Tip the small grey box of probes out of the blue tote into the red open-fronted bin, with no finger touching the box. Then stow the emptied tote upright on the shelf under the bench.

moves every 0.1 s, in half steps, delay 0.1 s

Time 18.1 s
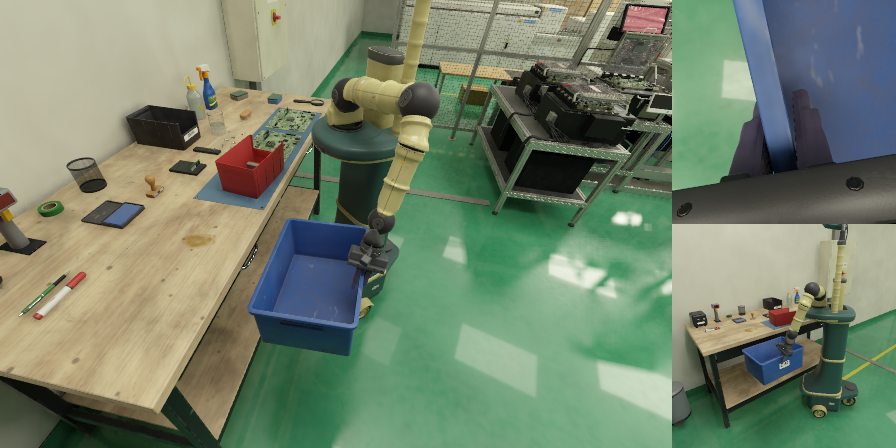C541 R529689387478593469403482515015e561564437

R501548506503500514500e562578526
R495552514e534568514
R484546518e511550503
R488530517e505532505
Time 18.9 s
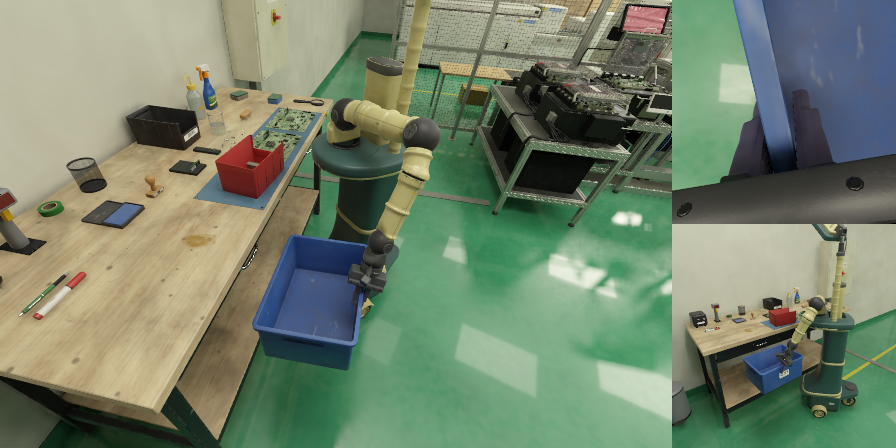C541 R530708386477592470403480515015e566586438

R489538521e526550514
R489540521e526550514
R488542519e528554514
R488538519e526550514
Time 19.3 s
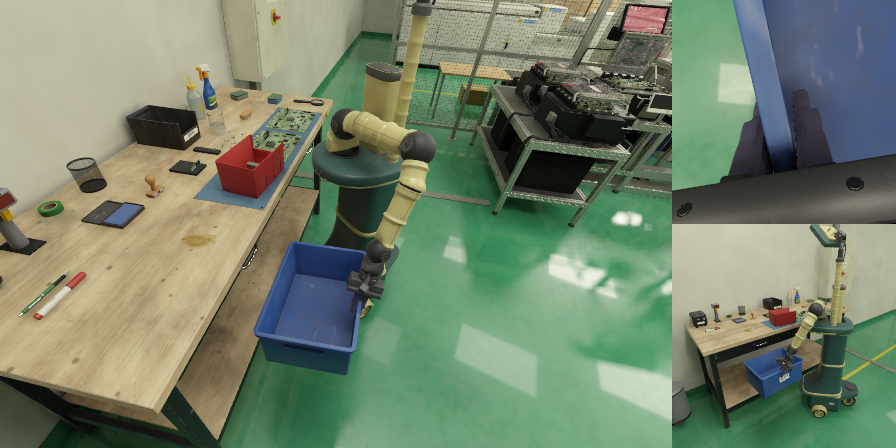C541 R530717386477592470403480515015e566593438

R489538521e526550514
R489538521e526550514
R488540519e528552514
R488536519e528548514
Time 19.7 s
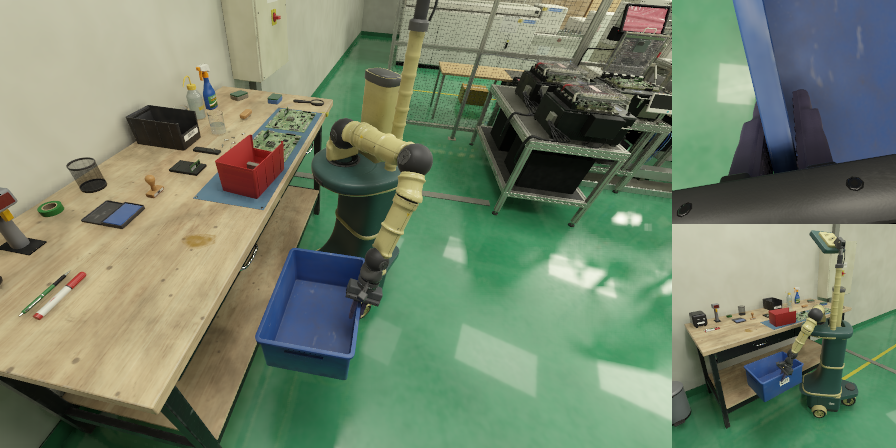C541 R530727386477592470403480515015e566605438

R489530521e526542514
R489532523503500512500e524542515
R489538521e526550514
R490542517e528556514
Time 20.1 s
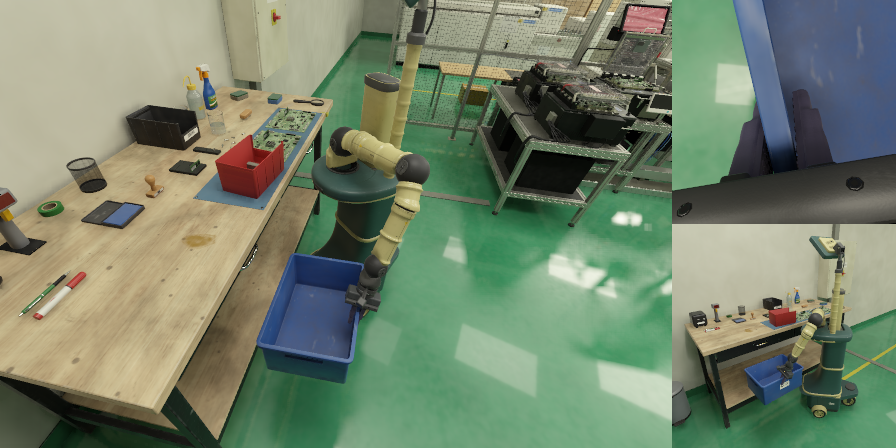C541 R530735386476592470403479516015e566613438

R487540516e531554515
R488538519e533554516
R489540521e535556518
R489542521e535558518
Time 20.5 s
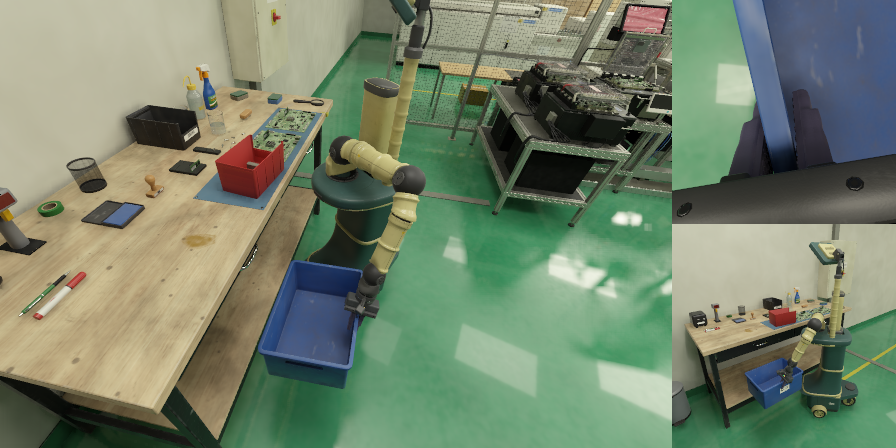C541 R530745386476592470403480516015e565622438

R488540519e533556516
R488540519e533556516
R488542519e535560516
R489540521e535556516
